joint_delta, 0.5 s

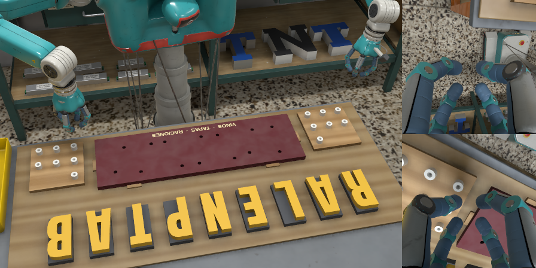R joints 70 86 -72 118 94 -79 -18, 389 -369 115, -1 0 -100, 42 91 -1, 26, tips 0 -20 123, 20 0 123, 0 20 123, -20 0 123. L joints 24 99 -38 97 -71 70 -40, 369 536 87, 4 -19 -98, 70 -69 17, 26, tips 0 20 123, 19 0 123, 0 -19 123, -19 0 123. Torso joints 471. Base. Camera 1440 -298 1115, -66 19 -73, 28 96 0

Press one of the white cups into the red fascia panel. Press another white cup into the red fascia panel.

R494496496499493506501501t500500501i500500500m500500500r500500500 L692398363481421560484501t500500500i500500500m500500500r500500500 T506
